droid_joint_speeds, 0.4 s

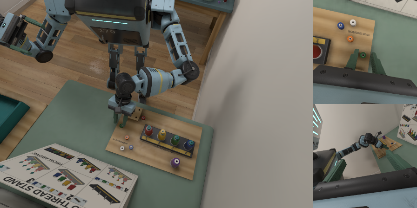R joints 55 33 27 131 -65 87 5, 381 -245 315, 26 96 -11, 89 -28 -36, 110. L joints 96 30 -66 103 -131 85 49, 597 101 62, 48 -14 -87, -27 -96 0, 34. Torso joints 356. Base. Camera 860 259 778, -47 1 -88, -9 99 6

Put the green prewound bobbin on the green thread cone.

[0.00, 0.00, 0.00, 0.00, 0.00, 0.00, 0.00, 0.00, -0.03, 0.00, -0.02, -0.01, -0.03, -0.04, 0.00, 0.69, 0.000, 0.000, 0.000, 0.000]
